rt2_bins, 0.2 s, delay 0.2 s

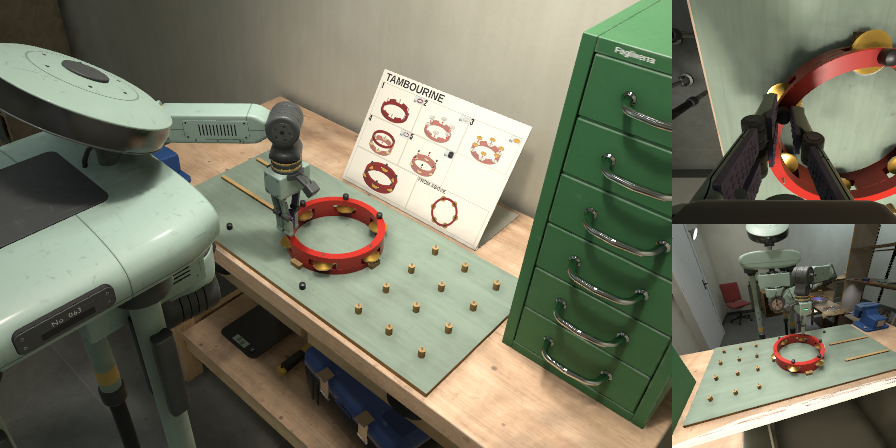R 546 68 87, 0 0 -100, 100 1 0, 12. Base. Camera -160 -754 929, 57 55 -62, 70 -71 1

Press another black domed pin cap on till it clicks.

0 128 128 126 128 128 128 255 128 128 128
